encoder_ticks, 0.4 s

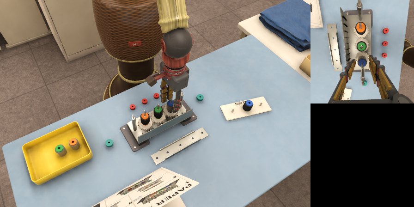R joints -11 24 34 85 0 36 -103, 607 110 91, 0 0 -100, -92 -40 0, 46. Torso joints 262. Base. Camera 1100 -4 817, -56 6 -82, 12 99 0
1926,2319,2440,3019,2045,2457,879,46,262,0,0,2048

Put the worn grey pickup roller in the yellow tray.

1926,2321,2441,3019,2048,2457,877,24,262,0,0,2048
